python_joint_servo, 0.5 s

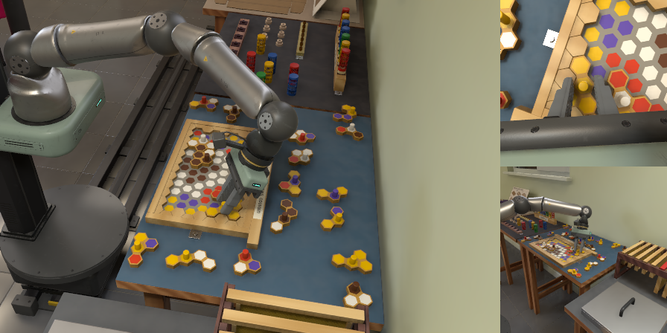R joints -2 70 -63 54 33 91 113, 591 -294 37, -40 -18 -90, -41 91 0, 26. Torso joints 348. Base. Camera 700 -995 779, -7 74 -67, 99 14 6
arm.servo_j([-0.034, 1.217, -1.098, 0.948, 0.581, 1.592, 1.964])
arm.gripper.move(0.026)
torso.move(0.348)
base.move(0.000, 0.000, 0.000)

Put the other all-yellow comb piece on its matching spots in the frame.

arm.servo_j([0.028, 1.151, -1.067, 0.872, 0.698, 1.487, 2.070])
